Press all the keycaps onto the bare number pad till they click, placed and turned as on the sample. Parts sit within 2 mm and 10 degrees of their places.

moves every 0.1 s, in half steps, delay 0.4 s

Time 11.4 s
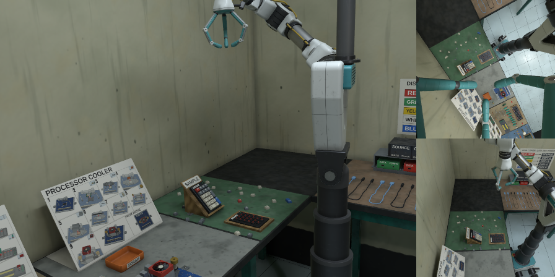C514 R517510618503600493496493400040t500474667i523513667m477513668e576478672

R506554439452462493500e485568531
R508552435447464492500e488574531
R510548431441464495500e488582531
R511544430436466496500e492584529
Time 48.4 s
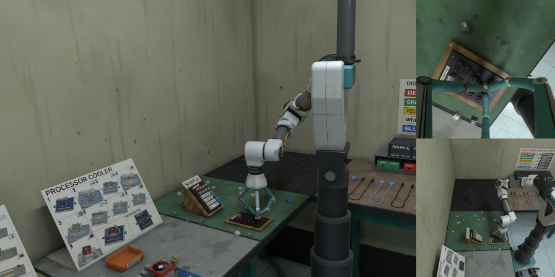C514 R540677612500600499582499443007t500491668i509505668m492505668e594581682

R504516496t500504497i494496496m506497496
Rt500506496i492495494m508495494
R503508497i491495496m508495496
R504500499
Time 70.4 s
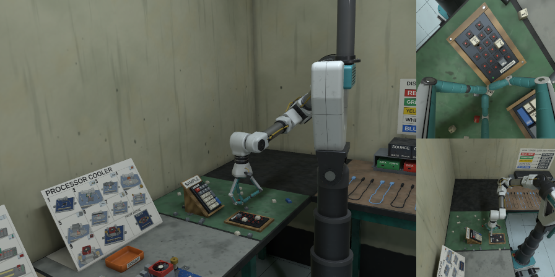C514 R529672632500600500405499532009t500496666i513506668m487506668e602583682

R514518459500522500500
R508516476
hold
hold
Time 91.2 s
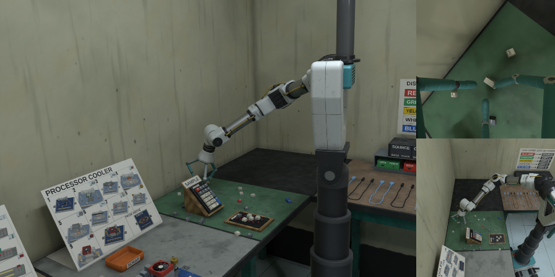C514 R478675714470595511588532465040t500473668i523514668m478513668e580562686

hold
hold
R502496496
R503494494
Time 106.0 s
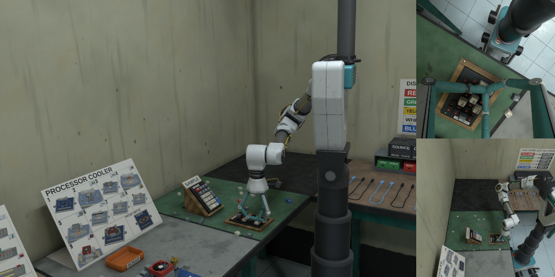C514 R540678603500600500443500418000t500494667i506503668m495503668e590586677

R501492499
R501488499i491496496
R501488499
hold
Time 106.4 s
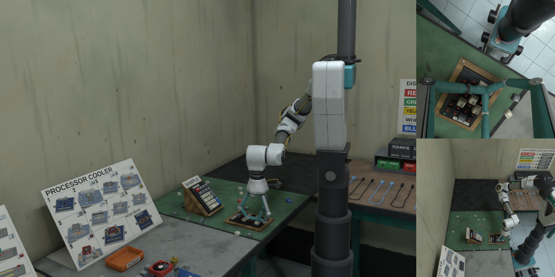C514 R540678603500600500443500418000t500495665i506502666m495502666e590586677

Rt500506497
hold
hold
R486490488500508500500
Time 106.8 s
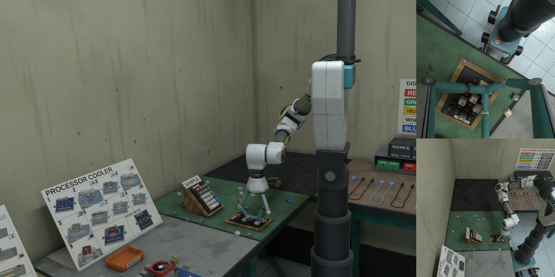C514 R540677603500600500443500418000t500495666i506503667m495502667e590586677

R465482478500518500500t500502498i495498497m505498497
R436482461500532500500t500491500i505504499m494504499
R417492449500540500500t500481501i515509500m484510500
R417508446500542500500t500481502i517510501m483511501
R427520453500538500500t500488501
R452530469500526500500
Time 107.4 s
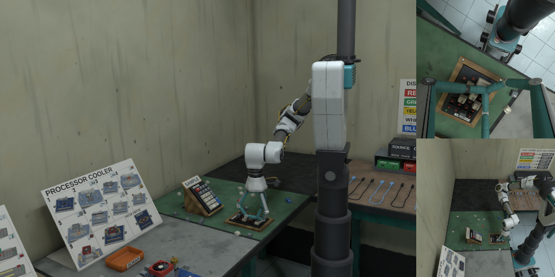C514 R538675602500600500439500421000t500495666i506503667m495502667e588587676

R477534484501514501500
R493526493m499500500
hold
hold
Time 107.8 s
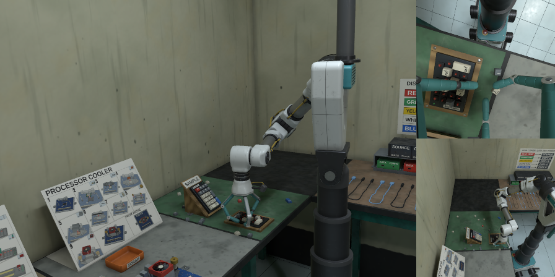C514 R524676594500600500422500438037t500475668i521512667m479513667e577592666

hold
hold
hold
R503498497
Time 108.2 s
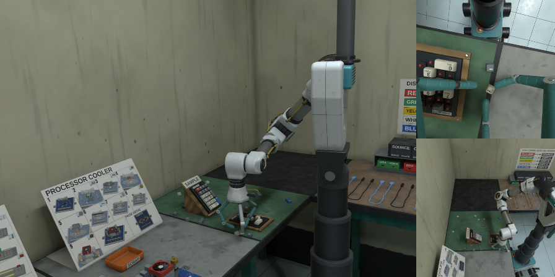C514 R520681592500600500418500443039t500474668i523513667m477513668e576595663

hold
hold
R501498499
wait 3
R500504497500498500500t500505500i496497500m504497500
R500510497
R500510497t500505500i496498500m504498500
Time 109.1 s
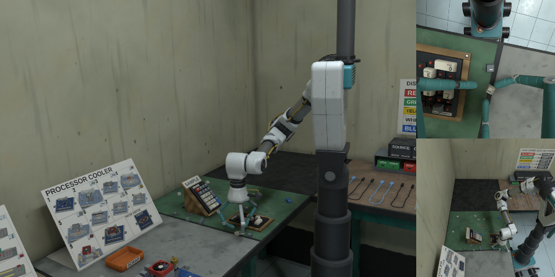C514 R521681592500600500418500442040t500474668i523513667m477513668e576595663

R500506497500498500500t500505500i496498500m505498500
R502502496t500505500i496498500m505498500
Rt500505500i496498500m504498500
Rt500505500i496498500m504497500
Rt500505500i496498500m504497500
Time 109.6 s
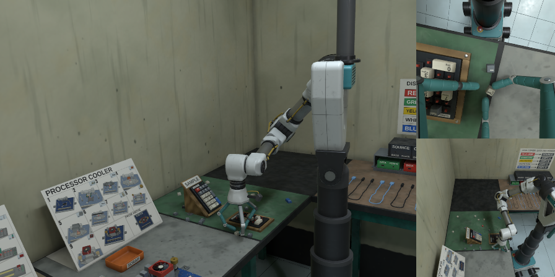C514 R520682592500600500419500442029t500480667i518510667m481511668e576596662

Rt500505500i496497500m504497500
Rt500505500i499500500m501500500
Rt500505500i500501500m500501500
Rt500505500
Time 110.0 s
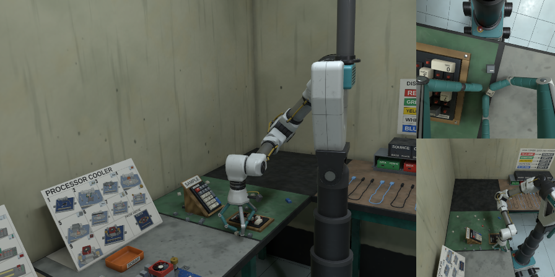C514 R521683592500600500419500441017t500486667i513508667m487507668e576596662

Rt500505500
Rt500500499i498499499m503499499
Rt500499499i497498498m503499498
Rt500500499i496498498m504498498
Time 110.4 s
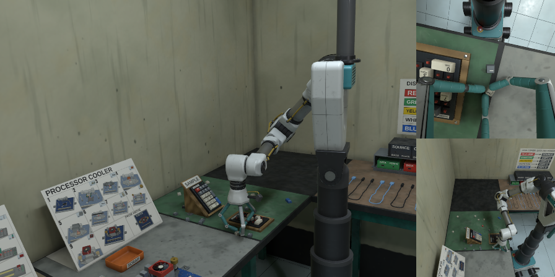C514 R521683592500600500419500441012t500493667i513507668m487507668e576596662

R501496499i496498499
R501486499m504499499
R501472499i496499499
R501456501500492500500e491476519
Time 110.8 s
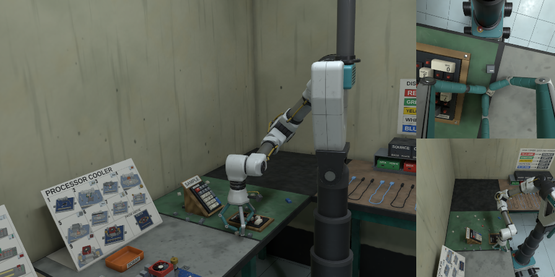C514 R521683592500600500419500441010t500495666i514507667m487506668e576596662

R504446504500478500500
R510452510500456500500
R515466513500438500500
R519482515501426499500
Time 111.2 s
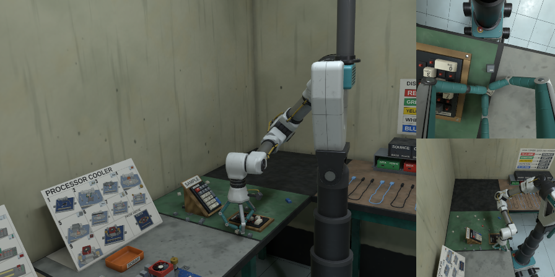C514 R521680592500600500419500441009t500496666i513506668m487506668e576595663

R519490518501420499500
R521494519501418499500
R519496521500418500500
R519498521500418500500
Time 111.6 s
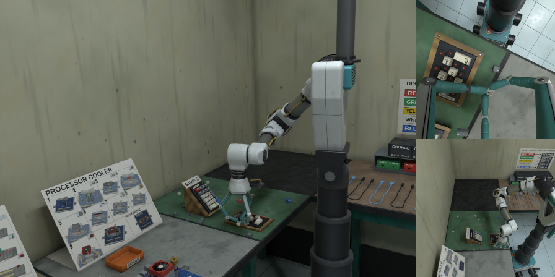C514 R523672594499600500444499417009t500496666i513506668m487506668e574587669

R519498518500418500500
R521498519500418500500e498454527
R519498518500418500500e498456524
R519498518500418500500
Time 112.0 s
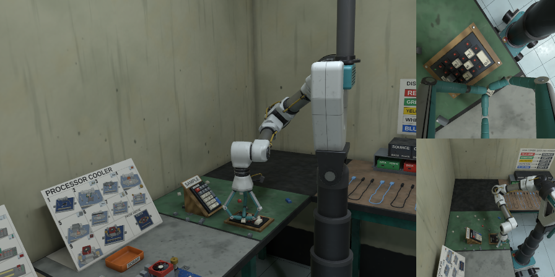C514 R526672598500600500485500401009t500496666i513506668m487506668e574583672

R519500518501418499500
R519502518501422499500
R518506516500430500500
R512512513500446500500
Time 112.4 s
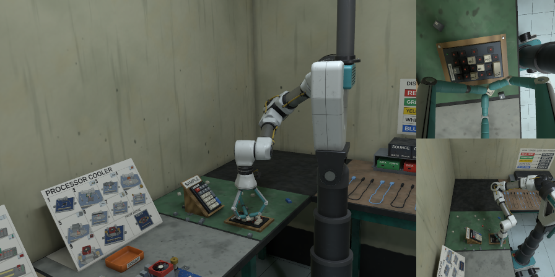C514 R529672601499600500535500406009t500496666i513506668m487506668e573575677

R510518507500464500500
R506514503500480500500
hold
hold
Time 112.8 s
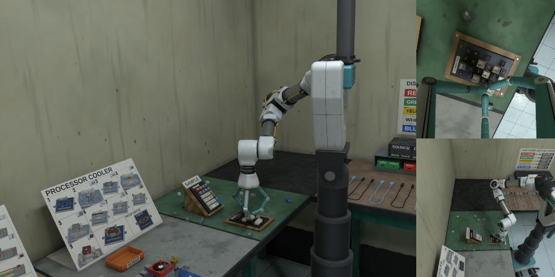C514 R532673605500600500573500432009t500496666i513506668m487506668e573570680

hold
hold
R500502497
R499506496501502499500
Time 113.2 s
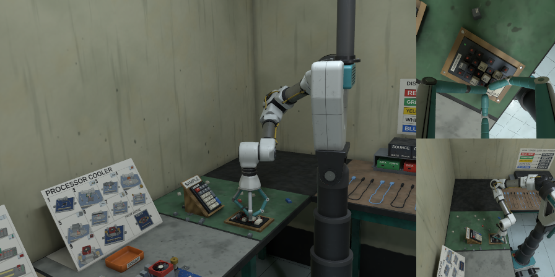C514 R533675606500600500581500442009t500496666i513506668m487506668e573569680

R499508496
R500508497
R501506499
R503506497
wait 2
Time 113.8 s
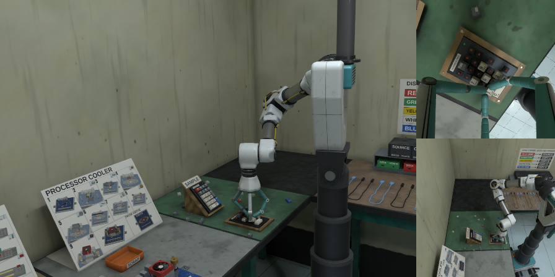C514 R533676605500600500581500441009t500496666i513506668m487506668e573570680

hold
hold
Rt500499501m503500499
Rt500494501i500501499m501501499
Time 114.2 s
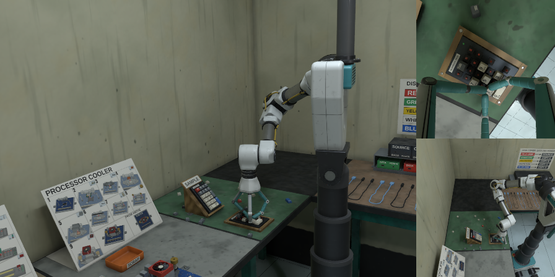C514 R533677605500600500581500441008t500496666i513506668m488506668e573570679

Rt500488501i502503500m498503500
Rt500488501i503503500m497503500
Rm497503500
R500498497t500497500
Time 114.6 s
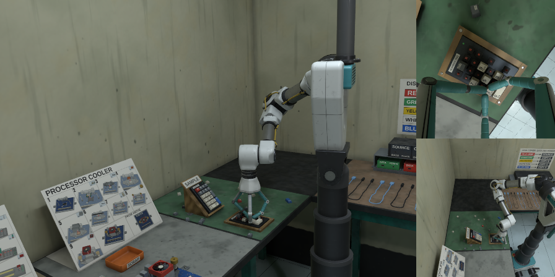C514 R533677605500600500581500441008t500496666i512506667m488505668e573570679

hold
hold
R500496497
R500494497
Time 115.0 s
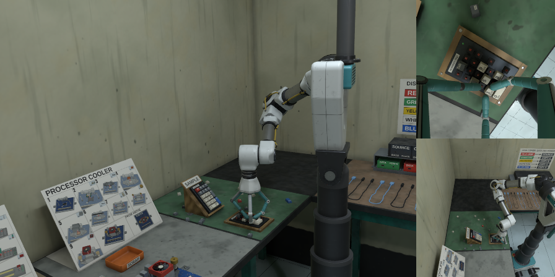C514 R533678605500600500581500441022t500483668i515509667m485508668e573570679

R502492496
R506492495
R507492493
hold
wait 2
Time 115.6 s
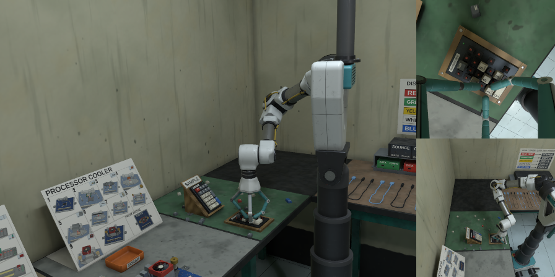C514 R533677605500600500581500441023t500482668i515509667m484509667e573570679

R506498495t500503500i498499500m502499500
R509498492t500505500i496497500m504497500
R509500492t500505500
Rt500505500i496497500m504498500
R502502496t500505500i496498500m504498500
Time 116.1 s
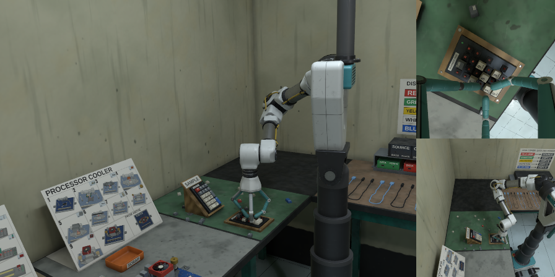C514 R534676605500600500581500441023t500482668i515509667m484509667e573570679

R501502499t500505500i496498500m504498500
R501506499t500505500i496498500m504498500
R501510499t500505500i496498500m504498500
R500512497t500505500i496498500m504498500
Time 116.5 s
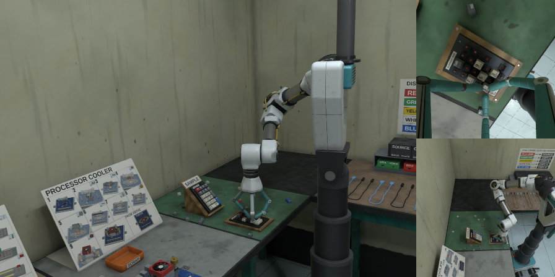C514 R535677604500600500581500441013t500488668i511506667m488506667e573571679

R504516496i496498500m504497500
R504516496500500500500t500501500i499499499m501499499
Rt500502499i496497498m504497498
R504508496t500505498i493496496m507495496
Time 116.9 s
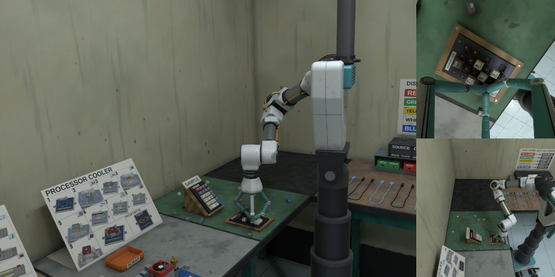C514 R535677604500600500581500441001t500494667i506504667m493504667e573571679

R504500496t500505498i492495496
R504492496
R503488497m507496496
R501488499
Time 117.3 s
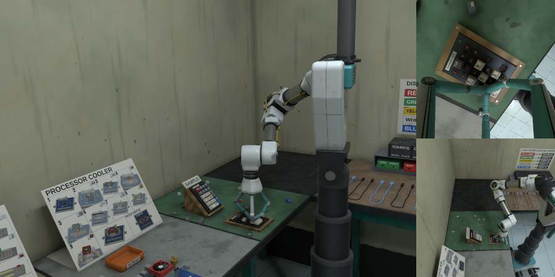C514 R534678604499600500581500441000t500496665i506504666m494504666e573571679

Ri493496496
hold
hold
R500474500
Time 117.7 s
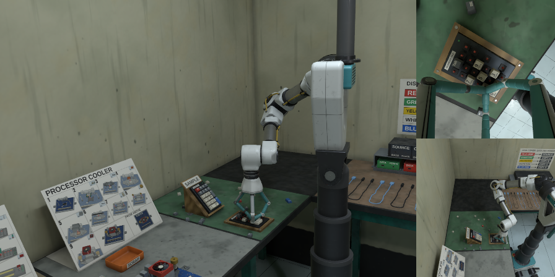C514 R535677604500600500581500441000t500496666i505503667m495503667e573571679

R497452508500502500500t500499499i499499498m501499498
R483440538500506500500t500487501i510506500m490505500
R469446572500512500500t500481501i517510501m483510501
R457460600500516500500t500481502i516510502m484510502e542436543
R449474616500518500500m490506501
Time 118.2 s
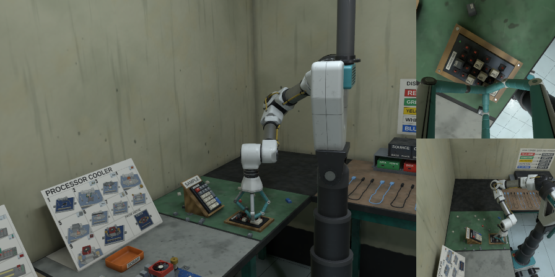C514 R535676604500600500581500441000t500496666i505503666m495503667e573570680

R448482620500520500500
R446484621500520500500
R446484621501520499500i501500500
R446484621501520499500
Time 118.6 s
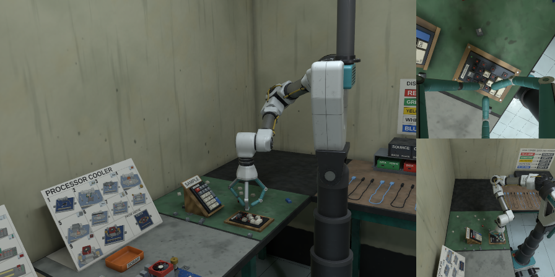C514 R530666615500600500577500436032t500477667i519511667m481511668e578562685

R447484623501520501500
R447484623501520501500
R447482623501520501500
R446482621501520499500e494480503
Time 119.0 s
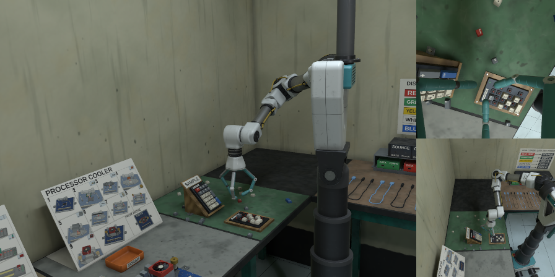C514 R521664637500600499569499427040t500473668i522513668m477513668e585554690

R445484620501520499500e489482500
R443488618501522501500e476490495
R439496614501526501500e461500487
R431508605501530501500
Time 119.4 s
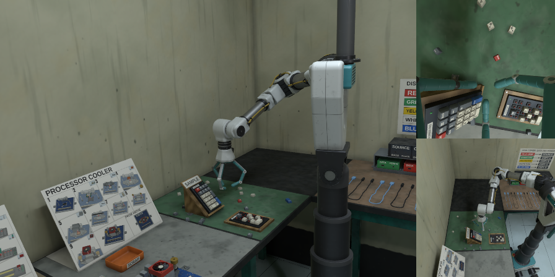C514 R511661659500600499559500419040t500473668i523513668m477513668e587550692

R419536578503534500500
R420562549503538500500
R441582522503530500500
R469584507
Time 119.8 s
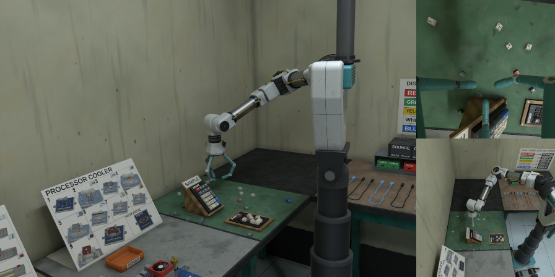C514 R501660681500600499547499412040t500473668i523513668m477513668e583547691

R490574498501506501500
R499556499
R501532499
hold
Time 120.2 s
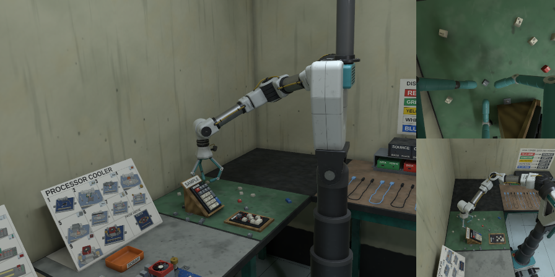C514 R487669692501600499528499404040t500473668i523513668m477513668e569555683

hold
hold
hold
hold
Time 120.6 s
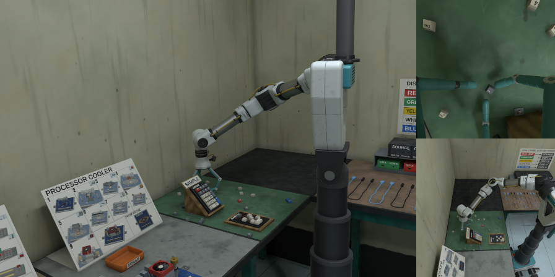C514 R486681693501600499525499403040t500473668i523513668m477513668e565562678

R502502496501506501500t500505500i496497500m505497500
R500508494501510501500
R502508496500510500500t500505500i496497500
R502506496t500505500i495498500m505497500e488502492
Rt500505500i495498500m505497500e490500495
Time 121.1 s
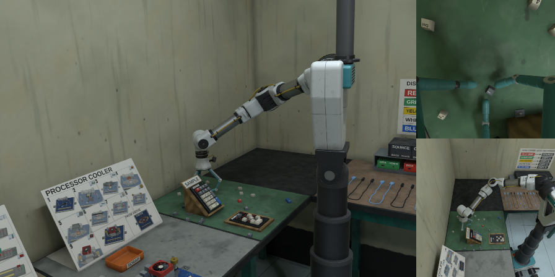C514 R486681693500600499525499403040t500473668i523513668m477513668e565562678

Rt500505500i495498500
Rt500505500i496497500m505497500
Rt500505500i496497500m505497500
R500496497t500505500i499500500m500500499
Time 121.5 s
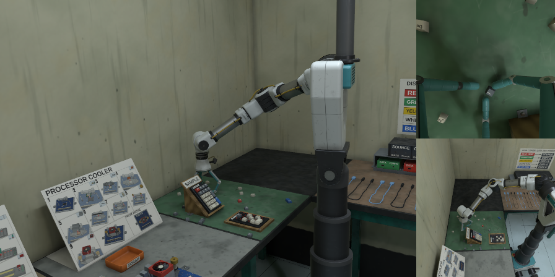C514 R486683693500600499521499402028t500480668i518510668m482510668e564563678

Rt500505500i499501499m500501499
Rt500505500
Rt500505500
Rt500505500
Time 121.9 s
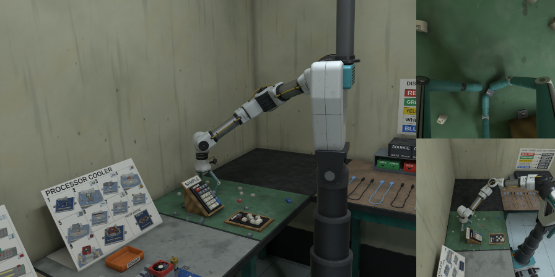C514 R486683692500600499520499402016t500487668i514507668m487506669e564563678

Rt500501499i499499499m502499499
Ri498499499m503499499
Rt500500499i496498499m504498499
hold
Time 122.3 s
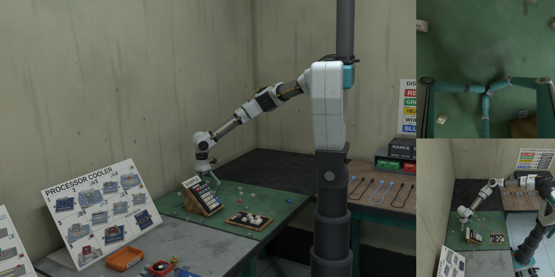C514 R486683693500600499520499402013t500493668i514508668m486508668e564563678

Ri496499499
R501494499
hold
hold
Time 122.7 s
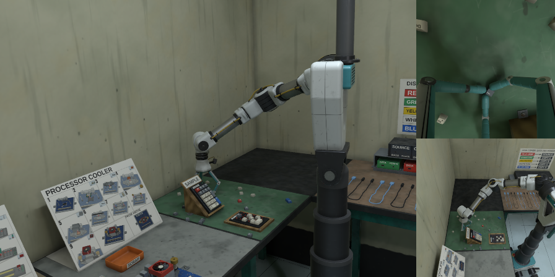C514 R486683692500600499520499402011t500494667i514507667m487507668e564563678

hold
hold
hold
hold
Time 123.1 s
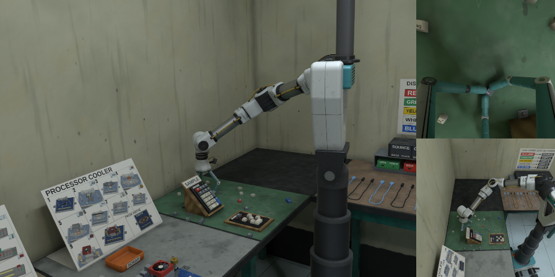C514 R486683693500600499520499402010t500495667i514507668m486506668e564563678

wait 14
R502484496
R503470497
R507452496501498501500
R514442495500492500500
R534448487500480500500
R553456484500466500500
R569466474500458500500
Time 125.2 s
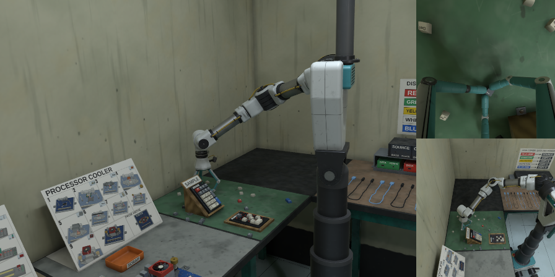C514 R486679693500600500521500402010t500495667i514507668m486506668e566560680

R569466466500454500500e564466536
R561468446499458499500
R552474427499464499500
R544484412499472499500
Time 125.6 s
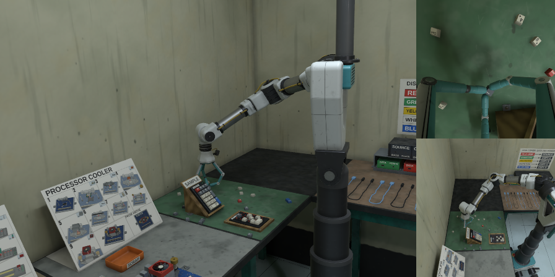C514 R494671690500600500537500407010t500495666i514507668m486506668e576554687

R540496402500478500500
R538504399500482500500
R535508397499484499500
R533510398499486499500
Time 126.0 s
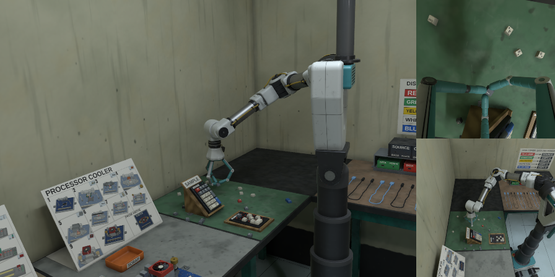C514 R502667681500600500556500417010t500495666i514507668m486506668e583550691

R533512398499486499500
R533512398500486500500e488514492
R533512398500486500500
R532510399500486500500
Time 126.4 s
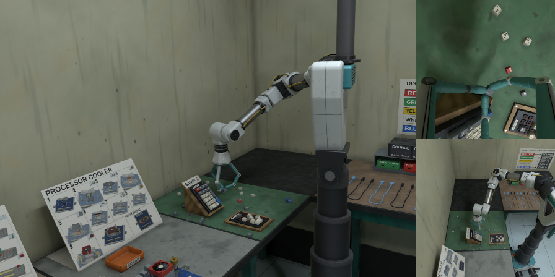C514 R509668664500600500565500424010t500495666i514507668m486506668e586551691

R532512399500486500500
R532512402500486500500
R532512405500486500500
R529510410500486500500
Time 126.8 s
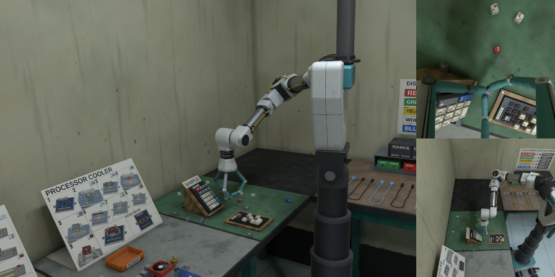C514 R515670646500600500571500430010t500495666i514507668m486506668e583554690

R527510417499488499500
R522510433500490500500
R517512451500494500500
R511508471500496500500
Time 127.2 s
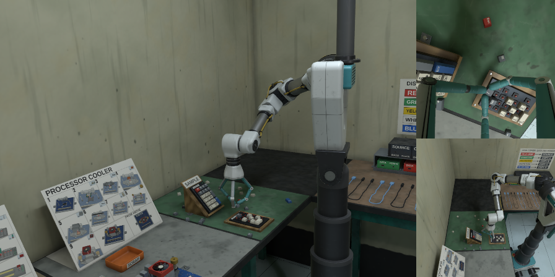C514 R520673629500600500577500437010t500495666i514507668m486506668e579559687

hold
hold
hold
hold
